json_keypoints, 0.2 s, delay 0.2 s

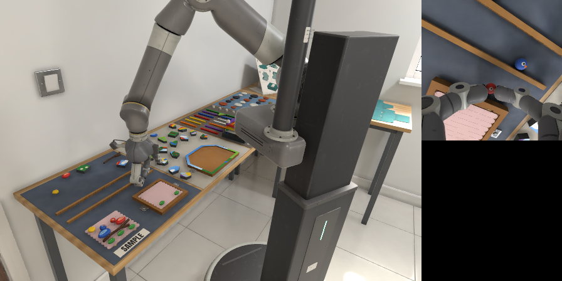R 281 458 827, 5 -3 -100, 82 -57 6, 8, tips 0 -18 158, 30 116 164, 0 13 161, -30 116 165. Base. Camera -552 644 1414, 78 -43 -45, -46 -88 4
{"arm": {"points": [274.9, 460.8, 946.5, 269.6, 465.6, 825.9, 292.5, 449.7, 827.5], "thumb": [0.0, -17.8, 158.4], "index": [30.3, 115.9, 163.7], "middle": [0.0, 13.5, 160.9], "ring": [-30.3, 115.6, 164.8]}, "base": [0.0, 0.0, 0.000]}

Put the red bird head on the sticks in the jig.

{"arm": {"points": [261.7, 450.6, 959.6, 258.5, 450.9, 839.3, 278.5, 449.6, 840.4], "thumb": [0.0, -15.9, 157.5], "index": [30.3, 115.5, 164.0], "middle": [0.0, 11.5, 159.5], "ring": [-30.3, 119.0, 161.9]}}
